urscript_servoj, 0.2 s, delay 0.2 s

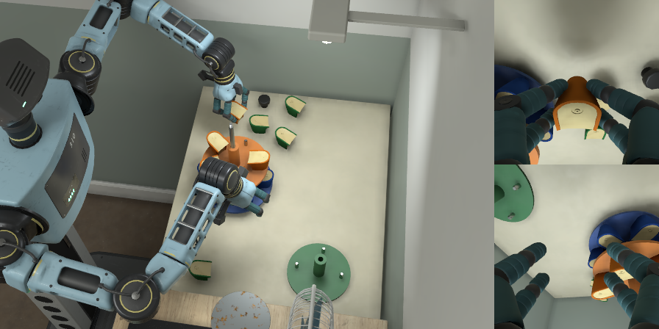R joints 76 12 -77 88 -111 80 92, 499 77 204, 21 28 -94, -93 34 -11, 60, tips 19 -38 131, 19 38 131, -19 39 131, -19 -39 131. L joints 67 93 -85 114 -97 65 89, 395 418 111, 13 -5 -99, 39 92 0, 16, tips 19 17 128, 19 -16 128, -19 -26 130, -19 26 131. Torso joints 758. Base. Camera 671 -664 1537, -12 53 -84, 99 16 -4
servoj([1.3318, 0.2110, -1.3402, 1.5367, -1.9356, 1.3970, 1.6079]) # right
rq_move(118) # right
set_thumb([0.019, -0.038, 0.131]) # right
set_index([0.019, 0.038, 0.131]) # right
set_middle([-0.019, 0.039, 0.131]) # right
set_ring([-0.019, -0.039, 0.131]) # right
servoj([1.1731, 1.6193, -1.4918, 1.9853, -1.6858, 1.1295, 1.5547]) # left
rq_move(217) # left
set_thumb([0.019, 0.017, 0.128]) # left
set_index([0.019, -0.016, 0.128]) # left
set_middle([-0.019, -0.026, 0.130]) # left
set_ring([-0.019, 0.026, 0.131]) # left
set_torso([0.758])
set_base([0.000, 0.000, 0.0000])

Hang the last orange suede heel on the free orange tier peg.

servoj([1.1375, 0.3095, -1.3340, 1.3901, -2.3371, 1.1020, 2.1820]) # right
rq_move(117) # right
set_thumb([0.019, -0.039, 0.130]) # right
servoj([1.2684, 1.4163, -1.3608, 1.9262, -1.5462, 1.4080, 0.7950]) # left
rq_move(252) # left
set_thumb([0.018, -0.001, 0.120]) # left
set_index([0.019, 0.013, 0.112]) # left
set_middle([-0.019, 0.016, 0.106]) # left
set_ring([-0.019, -0.017, 0.106]) # left
set_base([0.000, 0.000, 0.0001])
